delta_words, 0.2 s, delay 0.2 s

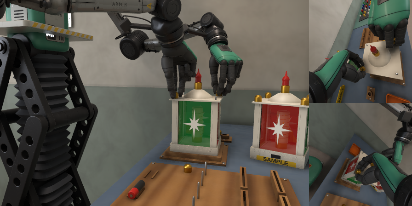R 54 54 645, 6 100 3, 38 -5 92, 16, tips 16 32 124, 24 63 125, 5 62 125, -10 42 58, -22 40 53. L 186 53 713, -5 100 5, -27 -6 96, 17, tips 15 -31 124, 24 -63 125, 6 -63 125, -10 -41 58, -22 -41 53. Base. Camera 1028, 0 13 99, 100 0 0

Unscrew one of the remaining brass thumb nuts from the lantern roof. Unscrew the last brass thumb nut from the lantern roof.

R up 1 away 1 tipaway 1 cw 56 tipleft 1 close 3t500504500i500496500m501498501r500499509l501499507 L right 0 tipnear 1 cw 57 close 4t500496500i500502500m500505500r500500508l501502506 B500500500
